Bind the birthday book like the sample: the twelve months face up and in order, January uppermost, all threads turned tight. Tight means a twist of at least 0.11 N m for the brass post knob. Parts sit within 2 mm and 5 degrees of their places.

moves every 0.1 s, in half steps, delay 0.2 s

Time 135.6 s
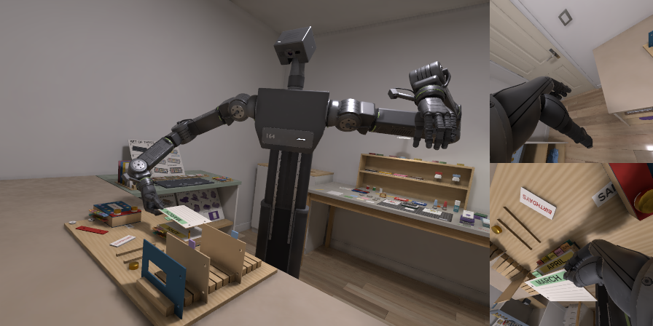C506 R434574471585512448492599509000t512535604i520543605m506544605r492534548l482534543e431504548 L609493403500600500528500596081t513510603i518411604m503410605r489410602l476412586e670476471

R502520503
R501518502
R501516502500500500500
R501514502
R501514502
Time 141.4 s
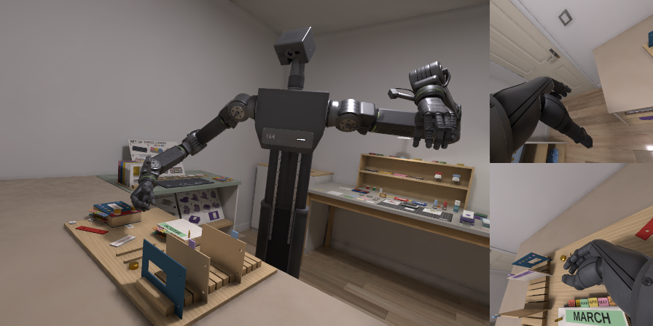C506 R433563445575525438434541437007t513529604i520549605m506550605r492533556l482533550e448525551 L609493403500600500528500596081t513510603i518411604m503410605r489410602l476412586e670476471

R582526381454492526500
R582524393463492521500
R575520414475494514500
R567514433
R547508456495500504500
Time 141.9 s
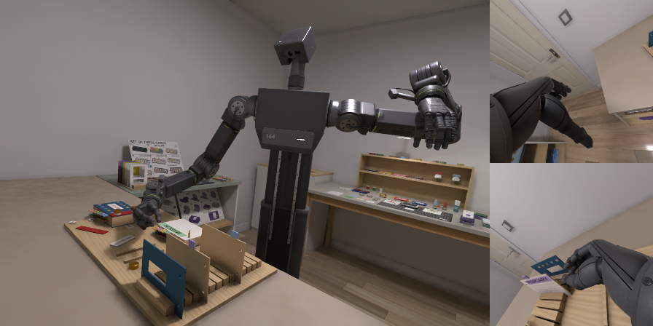C506 R448568422575518436435505424007t513529604i520549605m506550605r492533556l482533550e466543529 L610493403500600500528500596081t513510603i518411604m503410605r489410602l476412586e670476471

hold
hold
hold
hold
hold
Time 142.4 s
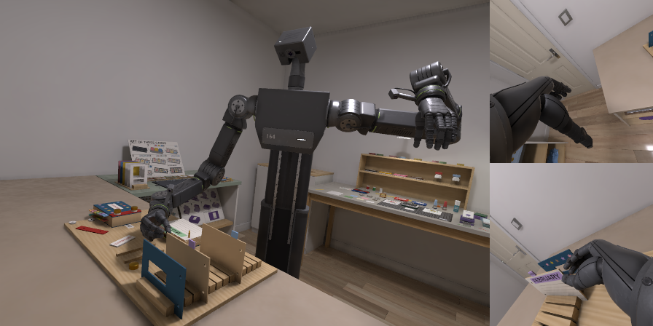C506 R455569414575518436435500424007t513529604i520549605m506550605r492533556l482533550e469544524 L610493403500600500528500596081t513510603i518411604m503410605r489410602l476412586e670476471

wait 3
R504500492
R511502481497500500500
R520504474
R524506476t500502500i500498500m500497500e505502481
R521504484t500504500i500496500m500495500e501500489
Rt500504500i500496500m500495500e498498494
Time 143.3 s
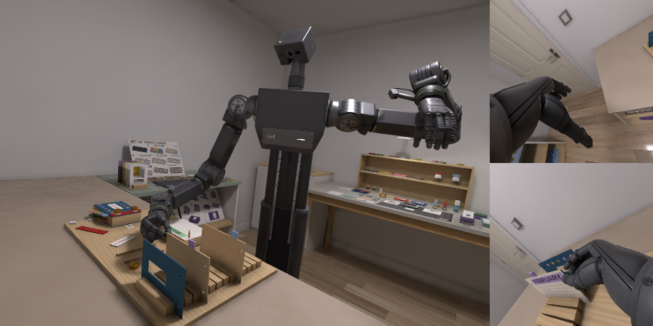C506 R457570411575517436435500424007t513530604i520549605m506550605r492533556l482533550e470545521 L610493403500600500528500596081t513510603i518411604m503410605r489410602l476412586e670476471

Rt500504500i500495500m500495500
Rt500501500m500499499
R500498500t502517493i498493497m499492495r500500499l500500499
R497494502t505533481i496486492m498484490r500500497l500500498
R486480511t507542469i495480488m497479486l501500498
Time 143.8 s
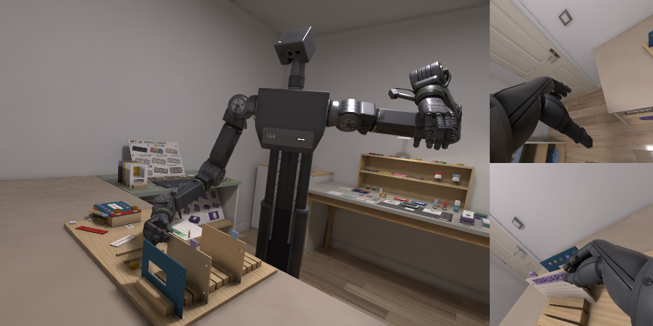C506 R459570410575517436435500424000t513532605i520545606m506545606r492533556l482533550e470545521 L610493403500600500528500596081t513510603i518411604m503410605r489410602l476412586e670476471

R473464524t507540471i495480488l501501498
R455454540i495479488m498479486r500500498l501501498
R439452552r500500498
R418456571r500500498l500500498
R401458584
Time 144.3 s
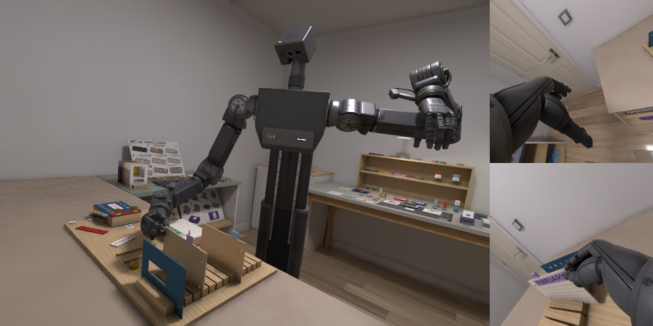C506 R454565413575517436435500424000t513535604i520544605m505544605r492534552l482534547e465543526 L610493403500600500528500596081t513510603i518411604m503410605r489410602l476412586e670476471

R391460595t507539471r500500498l500500498
R388462597502500499500
R399466598508500491500r500500498l500500498
R414472597518500484500
R445484586529498472500e446440567
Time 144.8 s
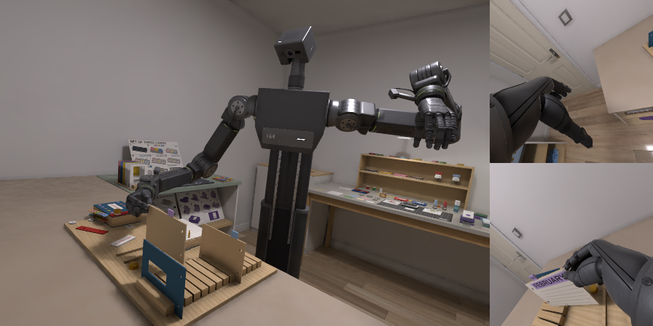C506 R434557431575518436435501424000t513535604i520544605m505544605r492533549l482534544e457536538 L610493403500600500528500596081t513510603i518411604m503410605r489410602l476412586e670476471

R475494572540498464500r500501499l500501499
R498502560547500459500
R509506554550500456500
R512510551551500458500
R514512550551500458500r500501499
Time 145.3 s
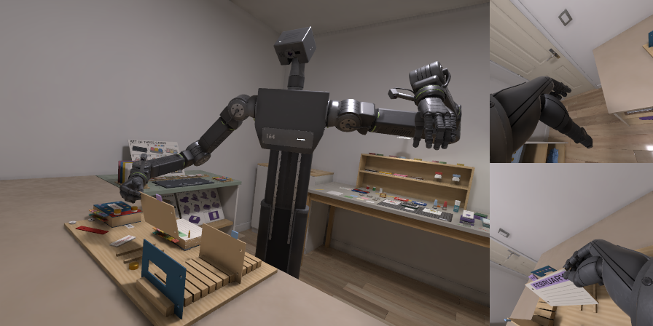C506 R425555447578516440438533428000t513535604i520544605m505544605r492534548l482535543e446523551 L609493403500600500528500596081t513510603i518411604m503410605r489410602l476412586e670476471

R515516549552500460500
R514520547552502460500
R516524546553502461500
R516526546553504461500e459434496
R517530545555504463500e460440488
